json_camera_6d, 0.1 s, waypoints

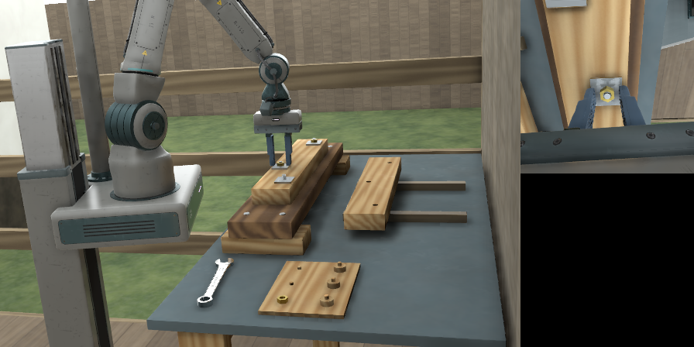R 50 -32 1686, 7 96 26, -97 1 22, 29. Base. Camera 553, -8 -96 -27
{"arm": {"position": [0.050, -0.032, 1.686], "rotation": [-0.210, 0.271, -0.939, -0.975, 0.014, 0.222], "gripper": 0.029}, "base": [0.000, 0.000, 0.000]}

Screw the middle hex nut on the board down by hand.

{"arm": {"position": [0.050, -0.033, 1.686], "rotation": [-0.201, 0.272, -0.941, -0.977, 0.017, 0.213], "gripper": 0.029}, "base": [0.000, 0.000, -0.001]}
